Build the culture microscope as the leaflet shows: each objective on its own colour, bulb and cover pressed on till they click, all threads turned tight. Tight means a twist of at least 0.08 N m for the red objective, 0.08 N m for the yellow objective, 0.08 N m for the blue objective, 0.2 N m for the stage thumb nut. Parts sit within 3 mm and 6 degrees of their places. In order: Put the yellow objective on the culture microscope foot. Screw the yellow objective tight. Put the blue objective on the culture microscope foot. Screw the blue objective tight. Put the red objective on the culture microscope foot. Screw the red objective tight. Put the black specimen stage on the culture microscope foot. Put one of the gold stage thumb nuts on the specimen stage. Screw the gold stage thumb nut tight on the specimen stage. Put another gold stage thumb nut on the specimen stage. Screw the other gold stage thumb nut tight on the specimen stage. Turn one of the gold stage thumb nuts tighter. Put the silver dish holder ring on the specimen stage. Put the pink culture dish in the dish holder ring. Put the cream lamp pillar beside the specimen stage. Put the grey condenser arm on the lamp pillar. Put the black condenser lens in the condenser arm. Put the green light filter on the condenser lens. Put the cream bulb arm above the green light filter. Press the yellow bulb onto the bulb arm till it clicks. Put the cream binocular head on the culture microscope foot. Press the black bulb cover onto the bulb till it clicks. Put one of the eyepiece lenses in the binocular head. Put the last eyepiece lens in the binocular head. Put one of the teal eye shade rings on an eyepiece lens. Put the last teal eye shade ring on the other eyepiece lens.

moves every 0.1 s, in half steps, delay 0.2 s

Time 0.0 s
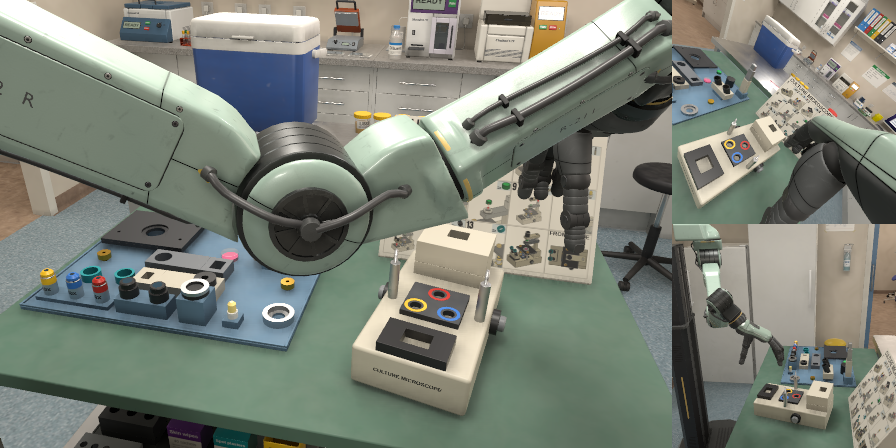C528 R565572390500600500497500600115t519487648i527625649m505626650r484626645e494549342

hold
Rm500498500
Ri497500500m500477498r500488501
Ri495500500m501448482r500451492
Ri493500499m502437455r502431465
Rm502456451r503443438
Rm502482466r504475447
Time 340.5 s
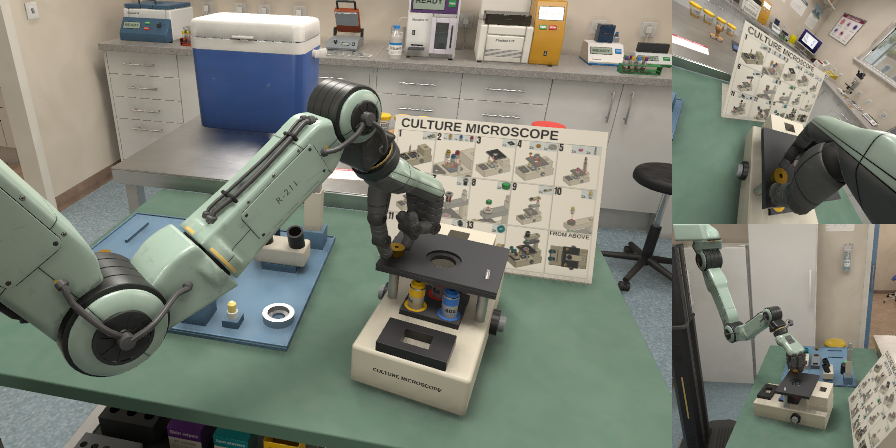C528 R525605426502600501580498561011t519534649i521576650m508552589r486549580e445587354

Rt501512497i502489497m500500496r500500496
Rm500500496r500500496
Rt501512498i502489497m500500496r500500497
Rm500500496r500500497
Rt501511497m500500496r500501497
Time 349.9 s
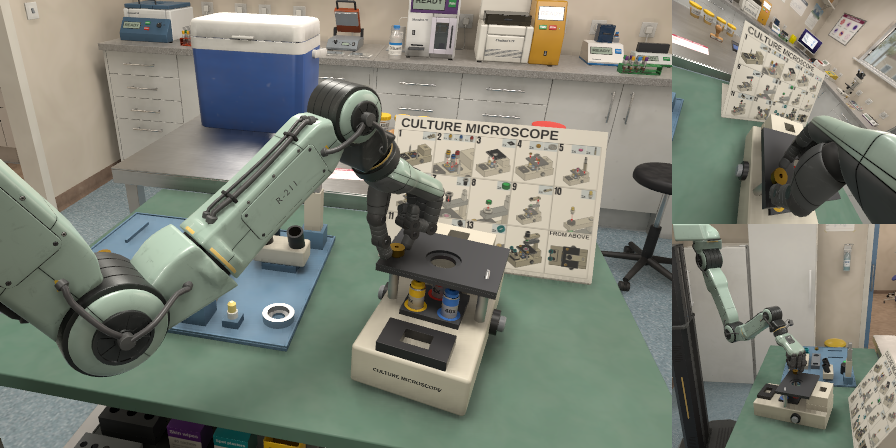C528 R525605426502600501580498561016t518532648i522579650m508554578r486551570e445587354

Rt489509500i511491500m500500502
Rt497510500i503491499r500500502
Rt506511500i496489498m500500502
Rt510512499i493488497
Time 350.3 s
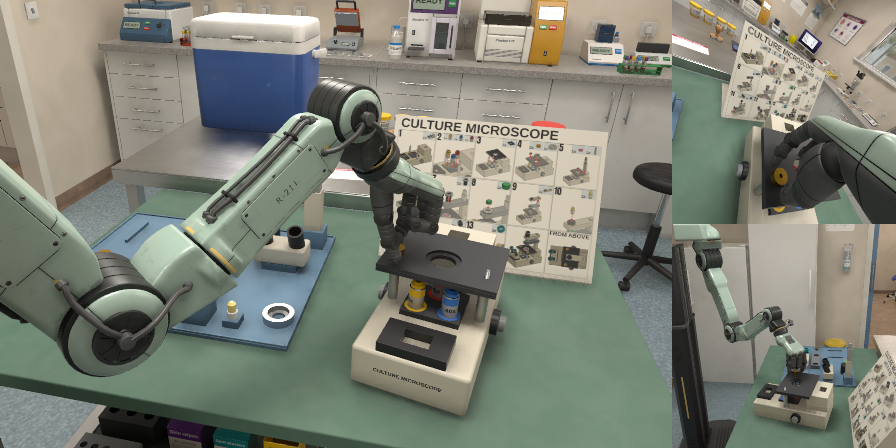C528 R525605426502600501580498561005t502538649i539571650m508554581r486551573e445587354

Rt511507500i495492498
Rt511506499i495493497
Rt511506499i494493497r500500501
Rt513506498i494493496m500500501
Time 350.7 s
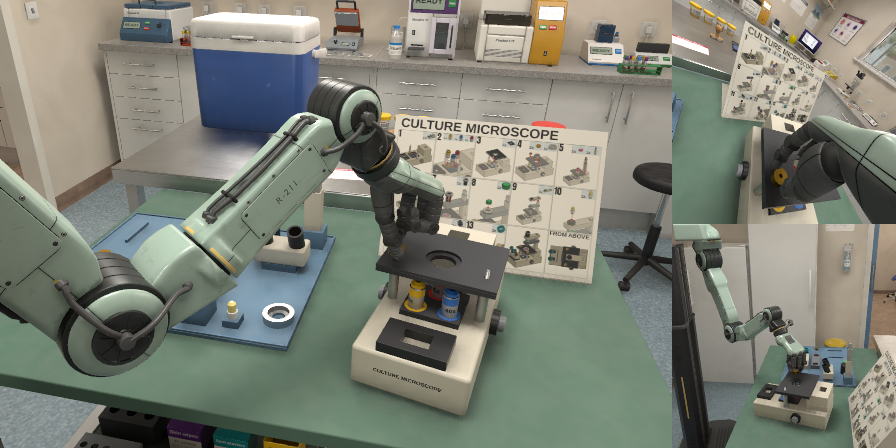C528 R525605426502600501579498561000t505543649i535567650m508554582r486551574e445587354

Rt515506498i493494496
Rt517506498i493493496
Rt516509497i493493496
Rt513511497i494491497
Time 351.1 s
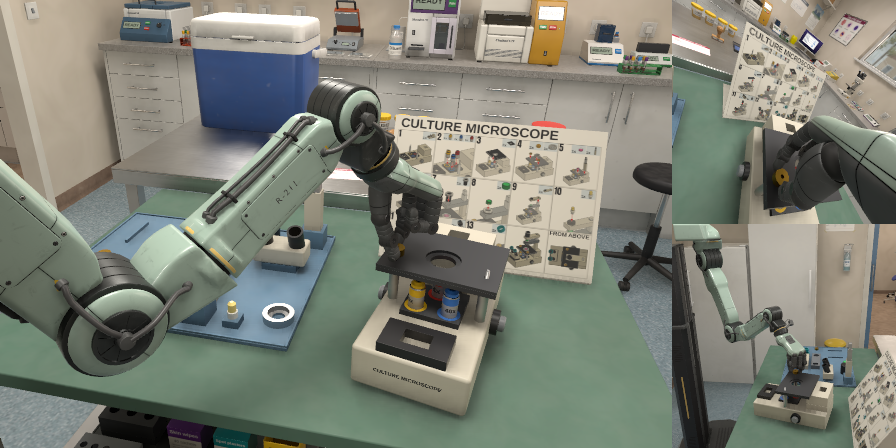C528 R525605427501600501579498561004t509539648i530570650m508554583r486551575e445587354

hold
Rt507498500i497502500
Rt506495500i498505500
Rt505495500i498506500
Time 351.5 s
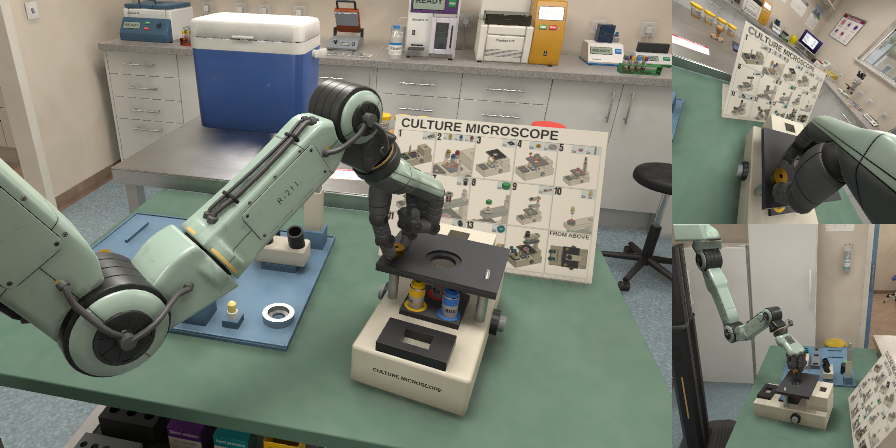C528 R526605426501600501579498561009t515536648i522574650m508554583r486551575e445587354

Rt497497500i502503500
Rt489501500i510499500
Rt483506500i515494500
Rt485509500i515491500
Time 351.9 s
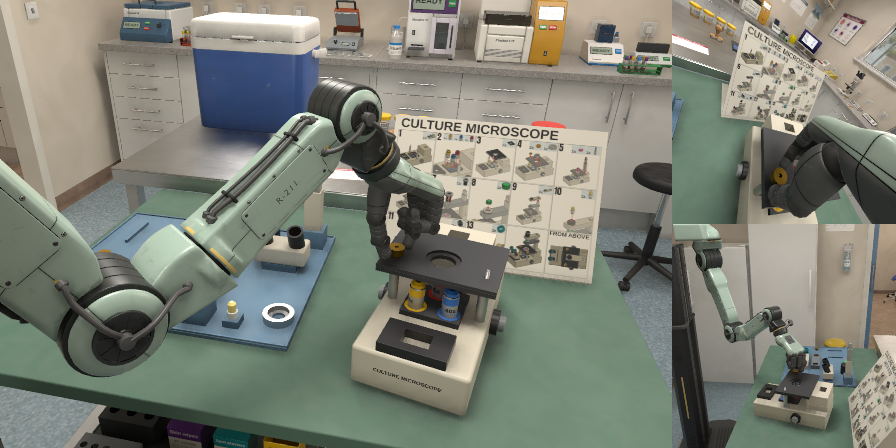C528 R526605426502600501580498561017t518531648i522579650m508554583r486551575e445587354

Rt492509500i507491500
Rt502510499i499490498
Rt509512499i494488497
Rt510511499i493489497
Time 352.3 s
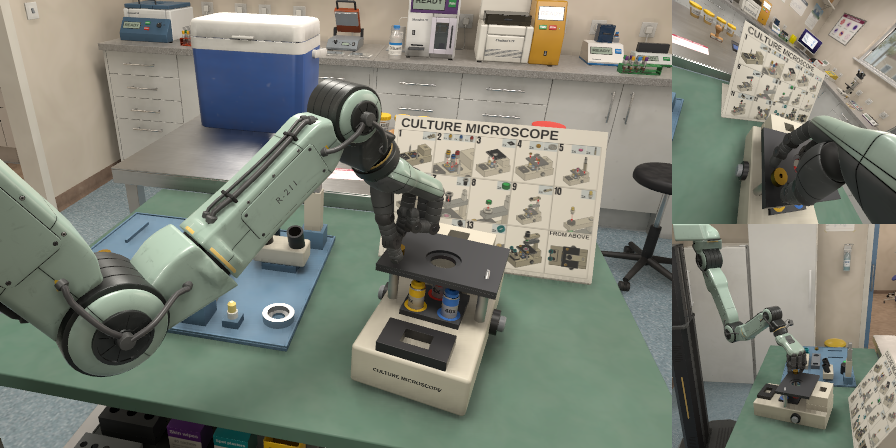C528 R525605426502600501580498561003t502540649i538569650m508554583r486551575e445587354

Rt511506500i495493498
Rt511506499i494493497
Rt512505499i494494497
Rt514506498i493494496
Rt516506498i493493496
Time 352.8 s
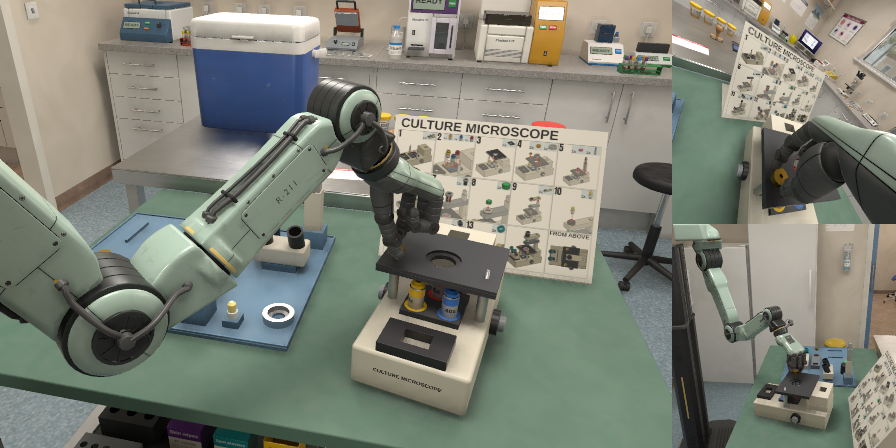C528 R525605426502600501579498561000t504543648i534567650m508554583r486551575e445587354

Rt517507498i493492496
Rt516507498i494491497
Rt516508498
hold
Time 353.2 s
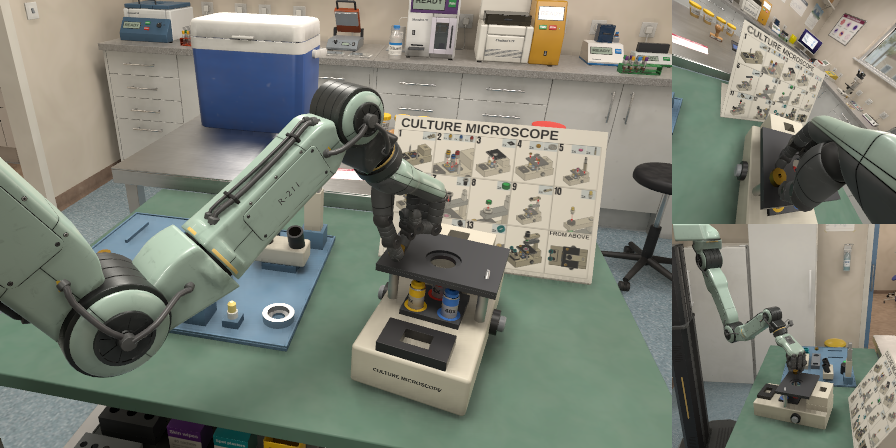C528 R526605426502600501579498561003t508541647i526572650m508554583r486551575e445587354

Rt510503499i501494498
Rt509495501i500503500
R489498508t508490501i499508500
R492498506
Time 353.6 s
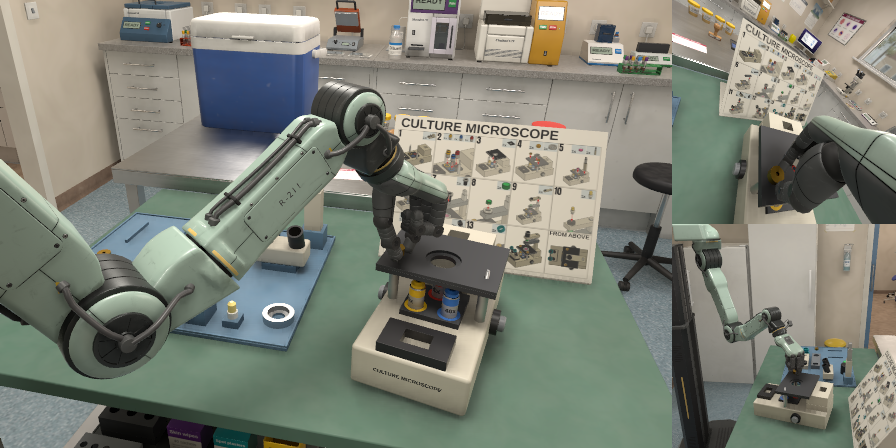C528 R527605425502600501580498560004t513540647i521572650m508554583r486551575e445588354

Rt501496500
Rt499499500i500501500
Ri501500500
Rt500501500i500501500
